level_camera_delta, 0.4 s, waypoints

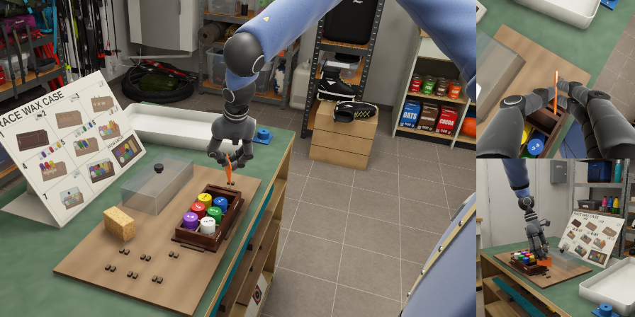R 9 571 958, -5 94 34, 99 -1 15, 0, tips 0 -11 176, 15 10 178, -15 10 178. Camera 687, 3 51 86, 100 -6 0

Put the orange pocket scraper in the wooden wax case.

R498494488501467499501t500513494i500490496m500490496
